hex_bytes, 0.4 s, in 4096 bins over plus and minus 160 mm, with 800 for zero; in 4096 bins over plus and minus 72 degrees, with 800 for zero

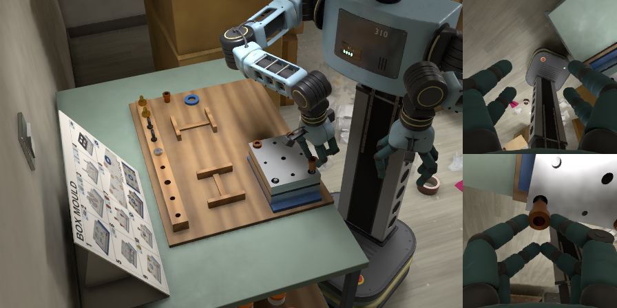R 187 898 952, 17 98 11, -54 0 84, 19, tips 19 -18 131, 19 17 131, -19 8 128, -19 -7 128. L 332 791 783, 0 100 1, -94 0 33, 61, tips 19 39 131, 19 -39 131, -19 -38 131, -19 38 131. Base. Camera 1037, -2 68 73, 100 4 0

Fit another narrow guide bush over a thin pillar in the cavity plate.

81381586A8338297F5F7780080F7FD8007EB7F68007FD7F58008037F5800800800800800800738800800800800800800800800800800800800800800800
